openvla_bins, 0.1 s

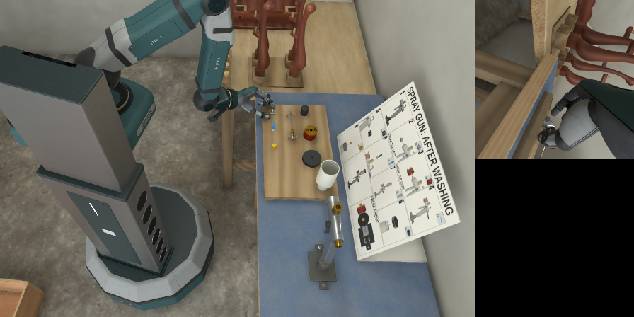R 106 -163 1308, 83 51 23, 37 -80 47, 19, tips 15 23 124, 15 71 125, 6 44 74. Base. Camera 1831, 2 -55 -83

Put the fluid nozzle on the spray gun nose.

128 129 129 128 128 128 50 128 128 128 128 128 128 128 128 128 128 128 128
